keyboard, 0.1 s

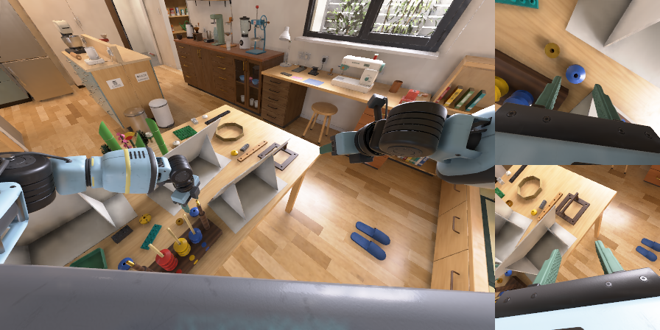R 252 308 368, -6 74 67, 100 0 9, 60. L -229 592 366, -6 100 2, 29 0 96, 55. Base. Head 3 45. Camera 671, 0 71 70, 100 0 0

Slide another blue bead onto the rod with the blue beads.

L> a2 f16 x3
